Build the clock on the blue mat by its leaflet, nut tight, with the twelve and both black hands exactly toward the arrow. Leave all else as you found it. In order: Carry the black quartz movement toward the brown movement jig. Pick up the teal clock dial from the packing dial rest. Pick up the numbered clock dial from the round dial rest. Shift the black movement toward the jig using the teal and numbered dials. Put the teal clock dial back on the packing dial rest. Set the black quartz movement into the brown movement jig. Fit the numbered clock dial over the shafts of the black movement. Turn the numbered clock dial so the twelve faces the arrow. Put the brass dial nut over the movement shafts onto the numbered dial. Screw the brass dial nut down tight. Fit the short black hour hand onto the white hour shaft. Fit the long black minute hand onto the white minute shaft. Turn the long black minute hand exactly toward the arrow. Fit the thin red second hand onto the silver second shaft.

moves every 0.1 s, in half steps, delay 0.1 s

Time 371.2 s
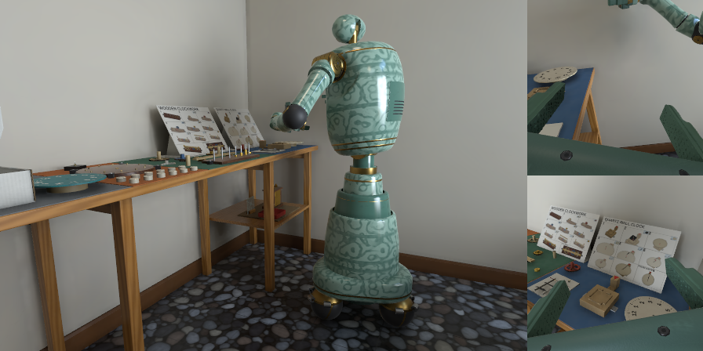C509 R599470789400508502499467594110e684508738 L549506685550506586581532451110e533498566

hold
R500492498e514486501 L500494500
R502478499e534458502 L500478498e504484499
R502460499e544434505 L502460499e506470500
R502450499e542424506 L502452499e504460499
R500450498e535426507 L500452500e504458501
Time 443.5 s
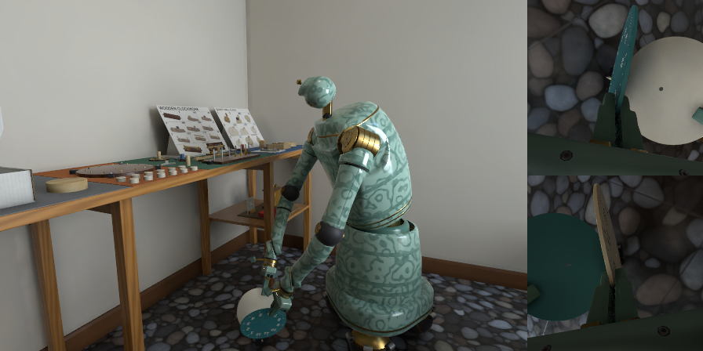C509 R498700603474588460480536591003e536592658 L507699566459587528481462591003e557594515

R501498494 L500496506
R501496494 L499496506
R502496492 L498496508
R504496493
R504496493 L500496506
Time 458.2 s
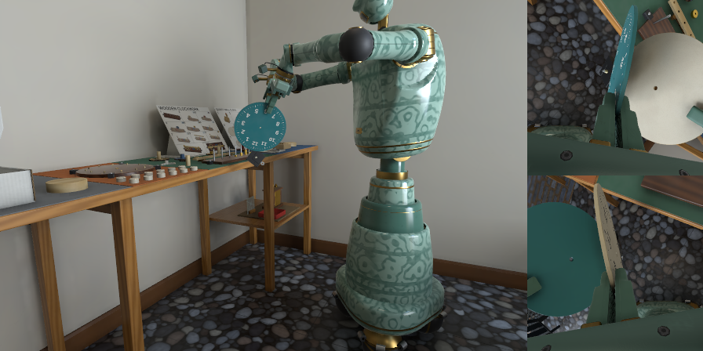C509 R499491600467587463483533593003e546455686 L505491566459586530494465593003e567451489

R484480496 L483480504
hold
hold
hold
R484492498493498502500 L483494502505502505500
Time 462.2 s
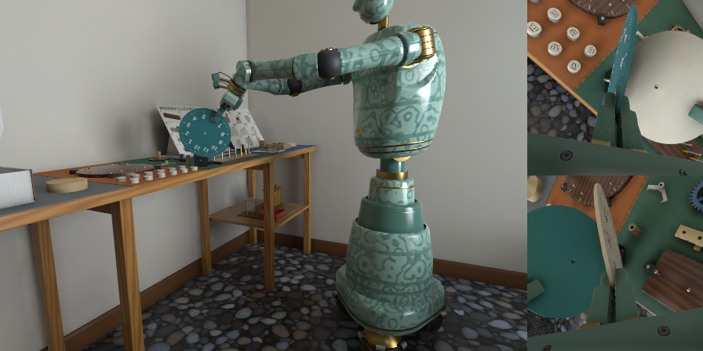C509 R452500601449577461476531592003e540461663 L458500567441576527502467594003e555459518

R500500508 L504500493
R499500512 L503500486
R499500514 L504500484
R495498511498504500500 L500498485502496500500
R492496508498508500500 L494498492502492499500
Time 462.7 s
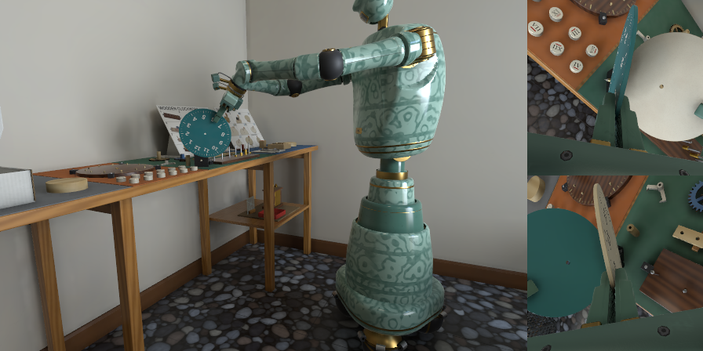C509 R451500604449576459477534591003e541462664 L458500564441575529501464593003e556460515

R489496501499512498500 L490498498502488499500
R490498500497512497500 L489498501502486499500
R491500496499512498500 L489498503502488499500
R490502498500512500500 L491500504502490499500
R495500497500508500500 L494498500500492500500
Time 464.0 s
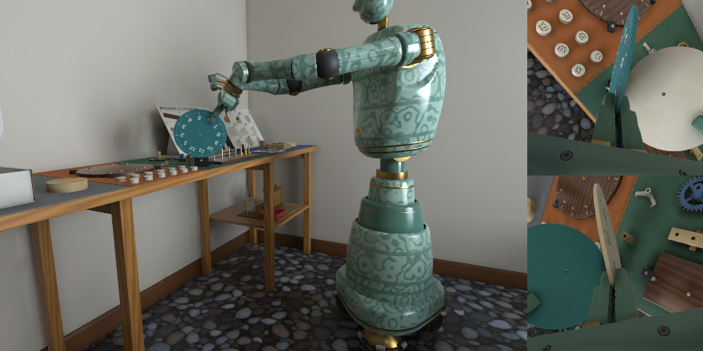C509 R448501603446576464489536593003e540460659 L454501565440576524489462592003e554458522

hold
hold
hold
R501498494 L501498504
R502498490 L500500508
R502496490 L500500510
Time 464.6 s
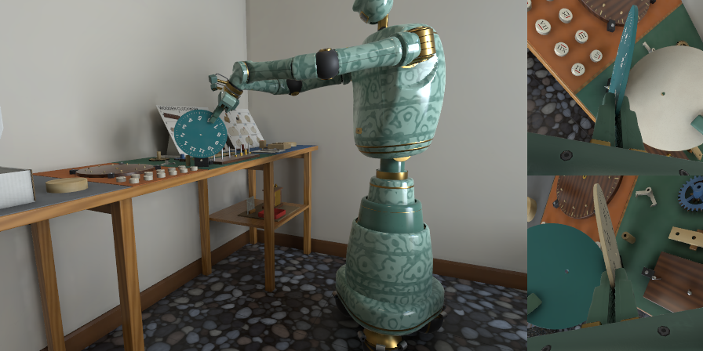C509 R448501602446576464489536593003e540460659 L455501565440576524489462592003e554458522

R502498492 L500500508
R501498494 L500498506
R501496494 L500498506
R502496492 L500496508
R502496490 L500496508
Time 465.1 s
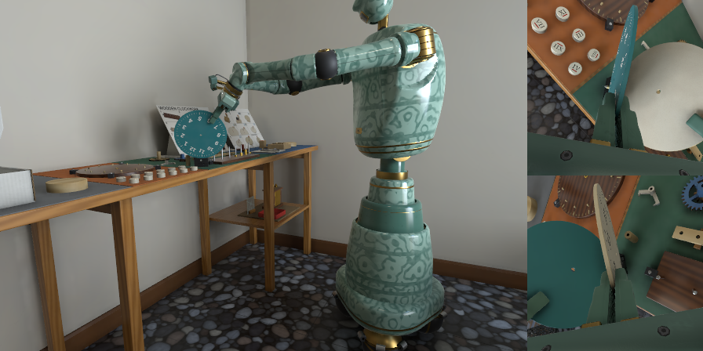C509 R448500601446577465489535593003e540460657 L454501567440576523489463592003e554458525

R502496490 L502496509
R502494490 L501494511
R504486493 L502486509
R503474495 L502474507
R505460495 L503458505
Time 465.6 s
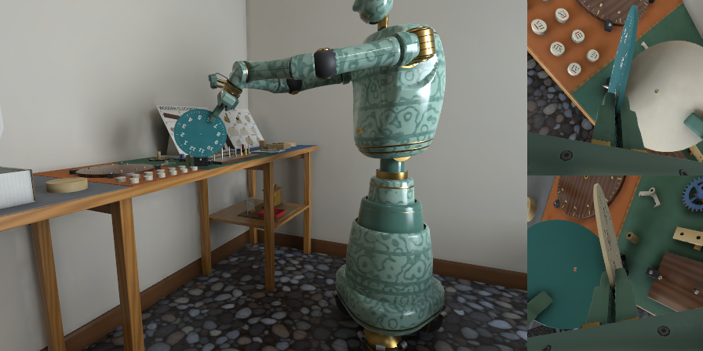C509 R448497600446577466489534594003e539459656 L454498568440577522488465593003e553456526

R507446496 L505446505
R513434497 L511434507e500470477
R521430497 L518430509e500468469
R531430500 L531430510
R541436500e500476541 L539436510
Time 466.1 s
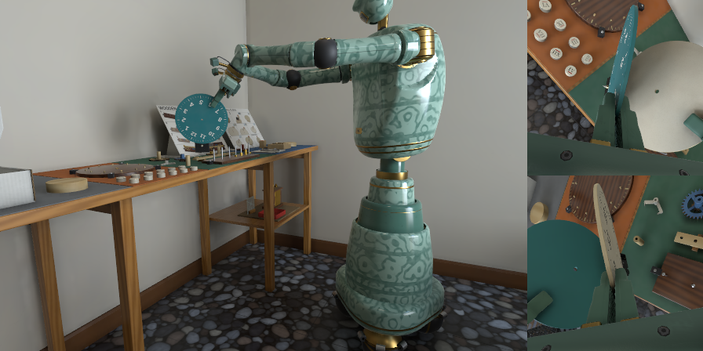C509 R452480601446577466490534593003e539453661 L459482569440577521488465593003e553449520

R547442501 L545442509
R551452502 L549450510
R545462501 L543460509
R533474498 L531472508
R519486497 L517484506
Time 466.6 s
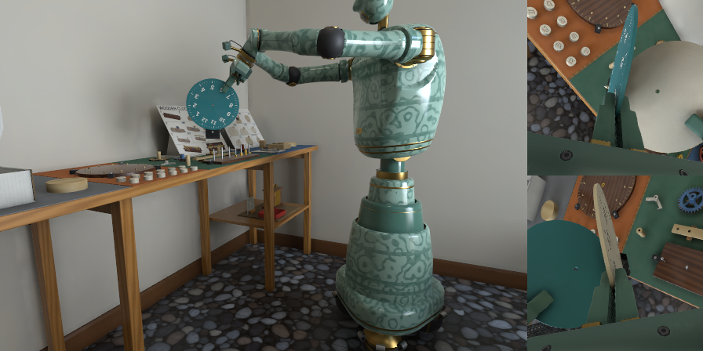C509 R462471602445576466490534593003e540448671 L468472570440577522488465593003e555444511

hold
hold
hold
B500498497
B501490488
R504498499 B501479475
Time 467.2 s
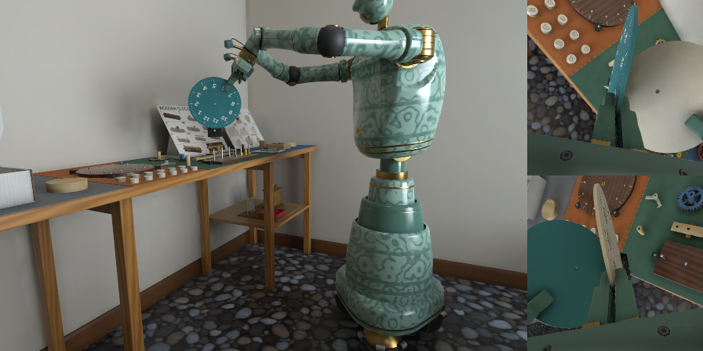C509 R463470603445577466490534594003e541448674 L469472571440577522489464593003e554444513

B501468462
B501459451
B502451442
B501445434
B501441429
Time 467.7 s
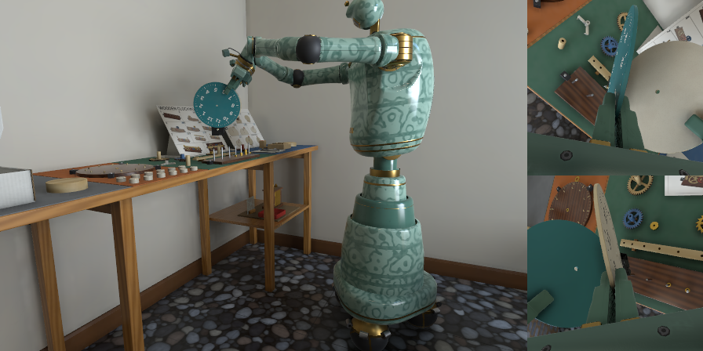C509 R464470654440576476506534594003e555448715 L464472621445577532505464593003e537444554

B500439427
B500439427
B501441429
L506494501 B501446434
B501452442
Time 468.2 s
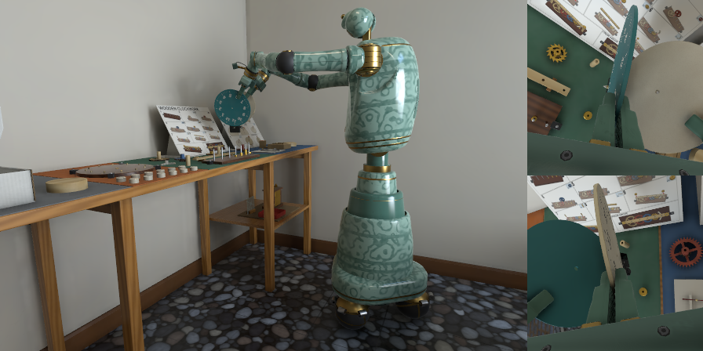C509 R484470732436576493531535588003e588448765 L476472700455577546530465589003e528444614

B501460452
B501469463
B501479475
B501490489
hold
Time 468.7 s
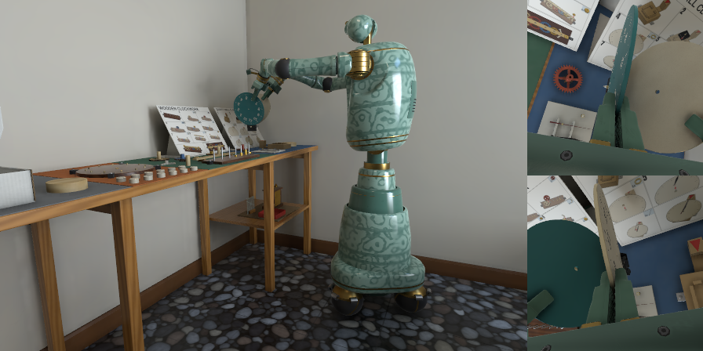C509 R504470770435576502544535583003e607448784 L491472741462577551542465584003e529444642

hold
R498498491496498501500
R502498499
hold
hold
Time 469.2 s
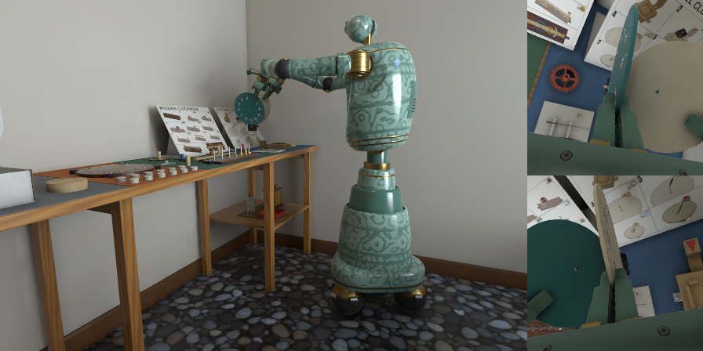C509 R503470769436577502544535583003e606448784 L491472740462577552542465583003e529444642

hold
R499516496 L503514505
R500536502 L504534509
R499554504 L503552513
R499564504 L501560513
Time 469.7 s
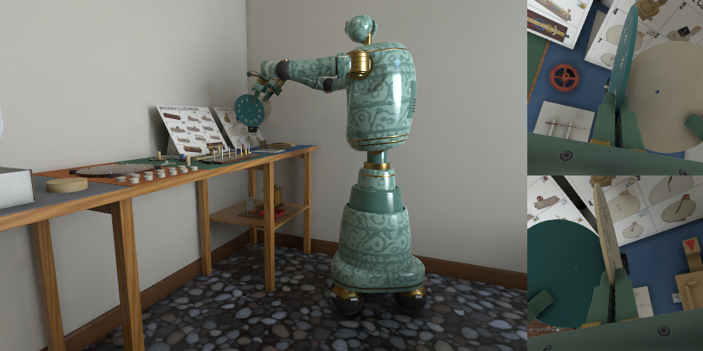C509 R503475770436577502544534583003e607451784 L490477740462577552542465583003e530447642

R498564501 L501560511
R498558500 L502558509
R500552498 L504552507
R501548496 L505546505
R501542496 L505538505
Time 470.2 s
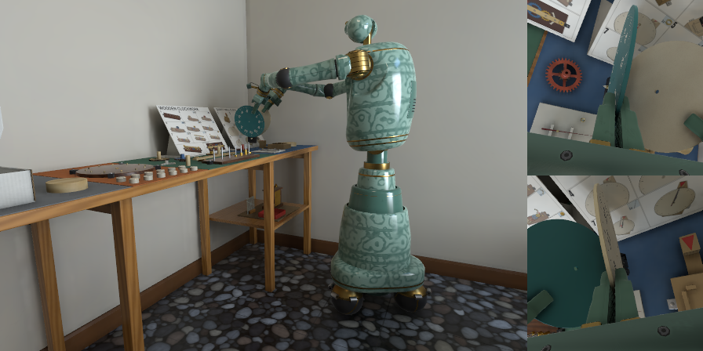C509 R503493772436577502544534583003e608460784 L490493742462577552542465583003e531456644

R500536494 L503534503
R500528494 L503528503
R501524494 L506522501
R501516494 L505516503
R501510494 L503510503
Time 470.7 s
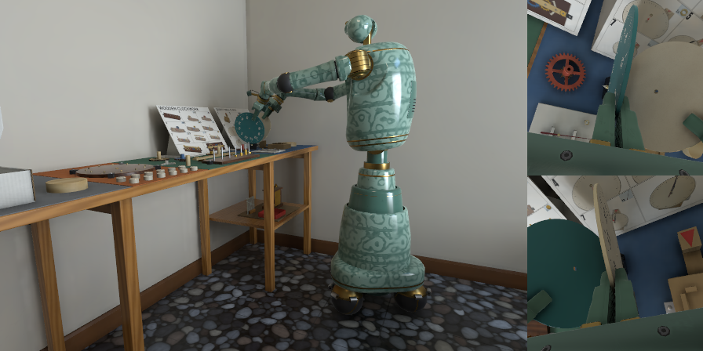C509 R503500772436577502543534583003e609463783 L490501742462577552542464583003e532459644

R501506494
hold
R500500494
hold
L504500501
R502498500 L501500496
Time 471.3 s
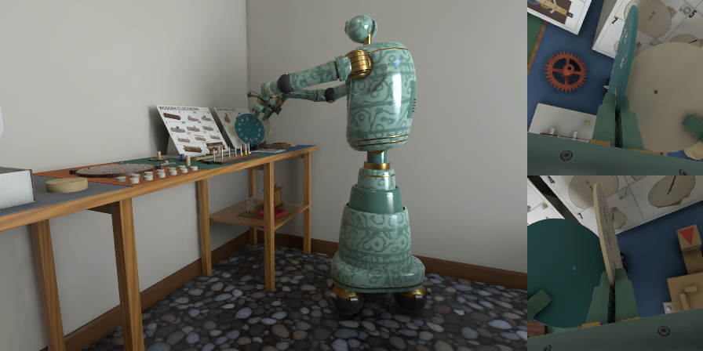C509 R503501772436577502544534583003e609464783 L490501742462577552542464583003e532460644

R507500506 L498498491
R508502510 L497496489
R507506512 L497492487
R508514510500500502500 L497488489
R506520508 L497484495
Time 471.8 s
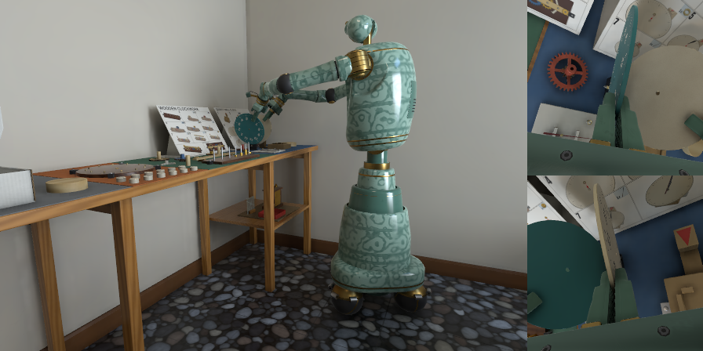C509 R504503775435576500542536583003e611465784 L489500740463576554543462582003e531460641

R505522505498500501500 L500486500
R503520503 L501488502
R502518500498500501500 L503490503
R502512500497500503500 L505494505
R501506502 L506496508
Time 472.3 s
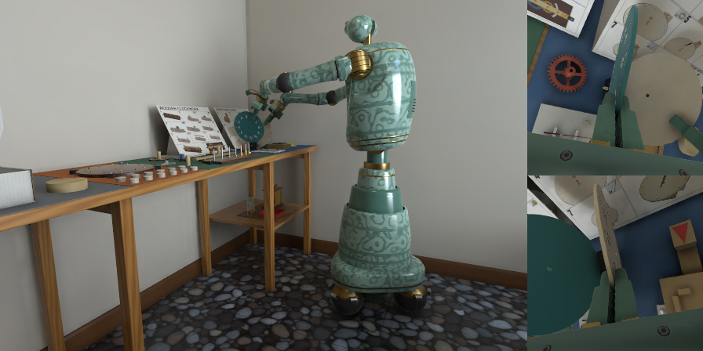C509 R505509775434575498542539582003e613468784 L489498741463576554543462582003e531459641

L506498508
L506498508
L506498510
L508498510
L508498510
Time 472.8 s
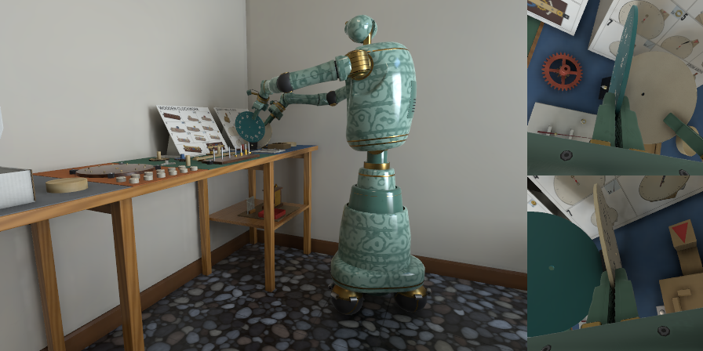C509 R505509776434575498542539582003e613469784 L491498743463576554543462582003e532459644

L506498510
L506498508
R502500500498500500500 L505496505
R505500503498500501500
R508500510495500503500 L500492498
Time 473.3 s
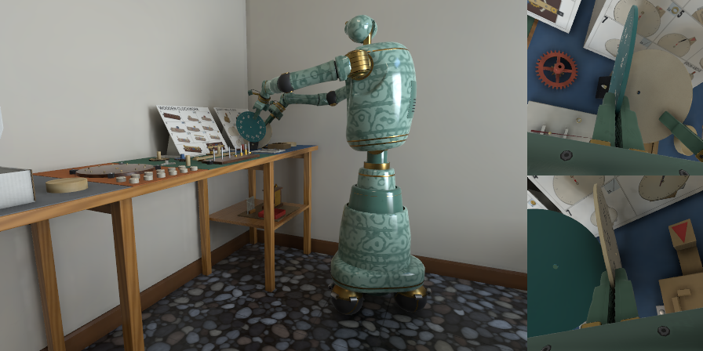C509 R505509776434575497541540582003e613469785 L492498745463576554543462582003e532458646

R508500516495500503500 L499488496
R511502521493502504500 L498482493
R515504524493502504500 L497480489
R516504527493500504500 L497480489
R515504529493500504500 L495480488
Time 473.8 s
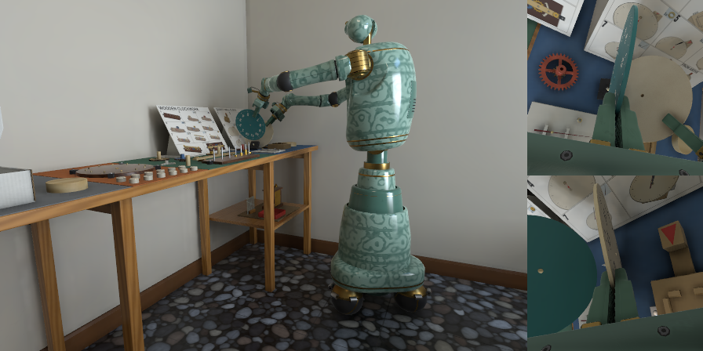C509 R509511783432572492540547579003e618471787 L490493743463576554543462582003e531457644

R514504526493500504500 L495480488
R513502524493500504500 L495478486
R512502519495500503500 L495478486
R510500517 L495480486
R509500515500500502500 L495482488
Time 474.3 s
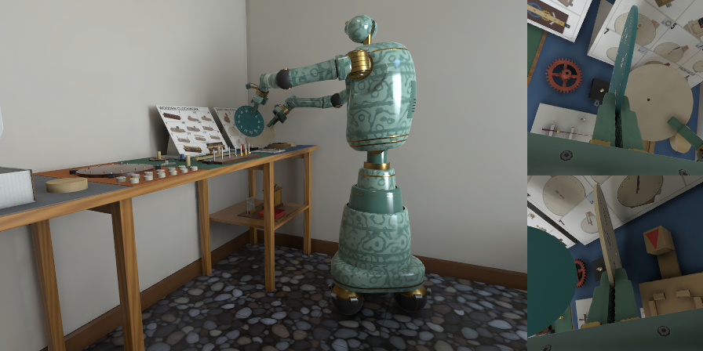C509 R512512789430570489539551576003e622472789 L489488740463576554543463582003e530454641

R507498512 L495482488
R506498510 L495482488
R506498508 L495482486
R506498508 L497486489e496486491
R504498507 L498488491
